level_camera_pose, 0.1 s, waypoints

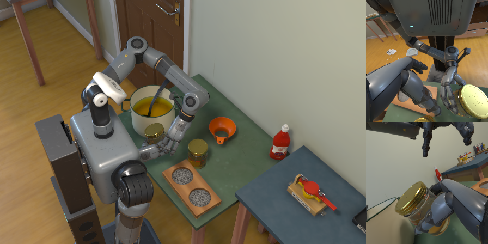R -98 1526 1226, 31 34 89, 93 -29 -22, 87, tips 14 -7 123, 28 98 126, 6 95 126, -17 99 121. L -40 1393 1131, -22 93 29, 38 -19 91, 96, tips 17 13 122, 29 -107 123, 6 -107 125, -18 -107 121. Base. Camera 1644, 1 75 66, 100 -1 0
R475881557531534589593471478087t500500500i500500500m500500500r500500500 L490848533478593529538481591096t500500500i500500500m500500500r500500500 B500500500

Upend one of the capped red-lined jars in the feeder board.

R475878555538534586587456478072t507540502i499477502m498493500 L493846525468589533527475593095i500501500
